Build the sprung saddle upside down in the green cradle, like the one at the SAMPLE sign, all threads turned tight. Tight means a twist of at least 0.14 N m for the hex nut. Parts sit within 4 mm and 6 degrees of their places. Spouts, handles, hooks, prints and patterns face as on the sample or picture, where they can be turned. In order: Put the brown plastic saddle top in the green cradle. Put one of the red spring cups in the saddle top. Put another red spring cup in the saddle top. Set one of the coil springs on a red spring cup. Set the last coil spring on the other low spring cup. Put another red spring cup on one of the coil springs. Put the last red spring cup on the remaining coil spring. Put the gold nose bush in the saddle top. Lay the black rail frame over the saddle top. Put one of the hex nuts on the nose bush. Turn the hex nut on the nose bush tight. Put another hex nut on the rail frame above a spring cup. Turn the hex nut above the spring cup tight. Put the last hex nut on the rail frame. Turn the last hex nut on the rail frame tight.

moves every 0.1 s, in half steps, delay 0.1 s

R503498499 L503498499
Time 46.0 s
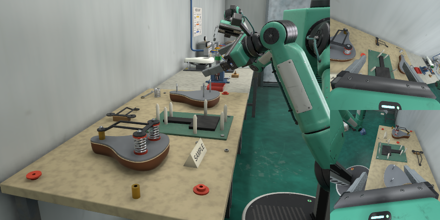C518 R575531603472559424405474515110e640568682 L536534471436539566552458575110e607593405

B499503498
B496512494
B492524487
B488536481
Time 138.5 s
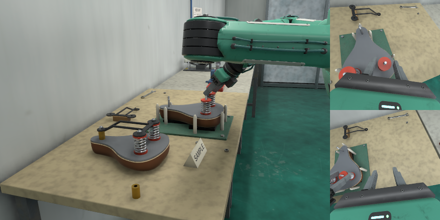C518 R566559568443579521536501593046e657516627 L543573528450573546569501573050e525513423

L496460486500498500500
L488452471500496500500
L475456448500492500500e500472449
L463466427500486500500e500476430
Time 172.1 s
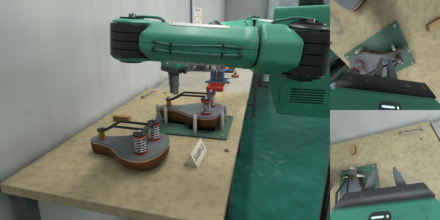C518 R522559570443579521536501593046e614515628 L507569517500600499448501585012e481512427

L479506544501472503500
L486512529502480501500
L493516515502490501500
L499514504
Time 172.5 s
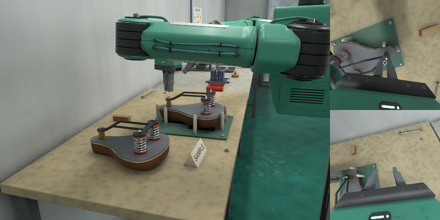C518 R522559570443579521536501593046e613515628 L502570527499600499431500573012e483513436

L500508500500494500500
L501504498500470500500
L501500498500450500500
L503498497500462500500
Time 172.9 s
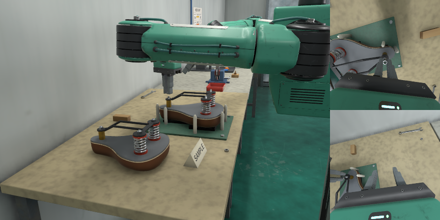C518 R522559570443579521536501593046e614515628 L502572528499600499421500561012e483513436

hold
hold
L501498498
hold
L501500498
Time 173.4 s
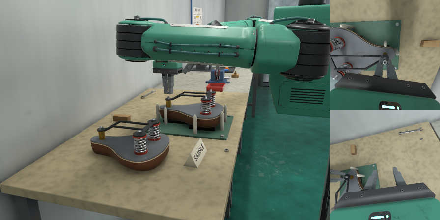C518 R522559570443579521536501593046e614515628 L502572528499600499415500552012e483513436

L501502496
L501504496
L501506496
L501508498
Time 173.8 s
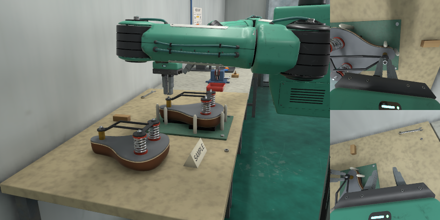C518 R522559570443579521536501593046e614515628 L502573528499600499415500552012e483513436

L501508498
L501508496
L501508496
L501506496
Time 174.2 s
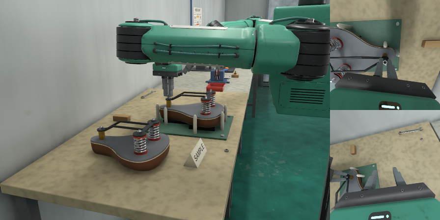C518 R522559570443579521536501593046e614515628 L502575527499600499415500552012e483515436

L501504498
L501502498501500503500
hold
hold
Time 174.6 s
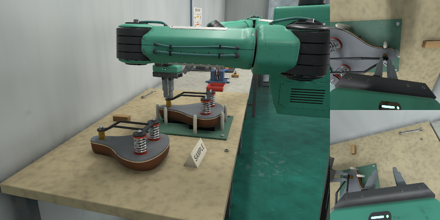C518 R522559570443579521536501593046e613515628 L502576527499600499415499552012e483515436

L501500498500534500500
L501500498500570500500
L501500498502594501500
L501500498502606501500
